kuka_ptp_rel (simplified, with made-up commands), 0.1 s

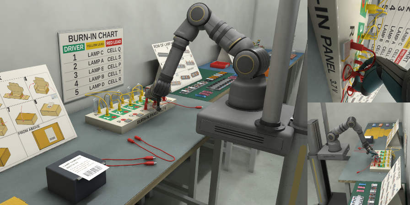R joints 8 49 22 117 -121 69 93, 498 -70 58, 4 -81 -59, 100 -1 7, 1, tips 14 31 90, 16 51 92, 5 38 53. Torso joints 582. Base. Camera -213 1069 499, 51 -80 -32, -84 -54 2

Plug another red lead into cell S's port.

GRIP(0.0)
SET_thumb({thumb_x -0.3, thumb_y 1.1, thumb_z -0.1})
SET_index({index_x 0.0, index_y -1.0, index_z -1.0})
